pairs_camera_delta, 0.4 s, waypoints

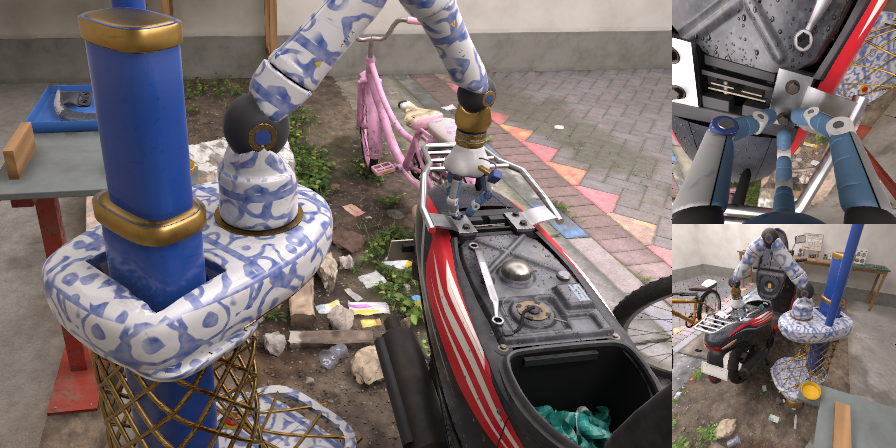R 261 -30 1397, -3 87 48, -100 -7 5, 21, tips 0 -18 146, 16 9 146, -16 9 147. Base. Camera 705, 3 -87 -49

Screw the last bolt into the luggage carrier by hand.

position x=+0 y=+5 z=+3 rotation rx=+1.0 ry=-15.7 rz=-8.8 grip=-8 thumb thumb_x=+0 thumb_y=+4 thumb_z=+0 index index_x=-4 index_y=-2 index_z=+0 middle middle_x=+5 middle_y=-3 middle_z=+0 | base forward=+0 left=+0 turn_left=+0.0
